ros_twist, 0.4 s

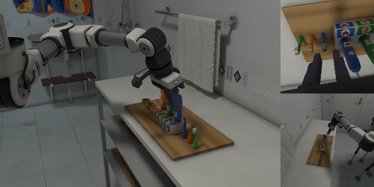R 678 -174 136, 34 -10 -93, 28 96 0, 22. Camera 16 -715 507, 64 68 -36, 71 -70 -4

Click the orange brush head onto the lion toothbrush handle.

twist: {linear: {x: -0.050, y: -0.065, z: -0.065}, angular: {x: 0.00, y: 0.03, z: -0.24}}
gripper: {position: 0.022}
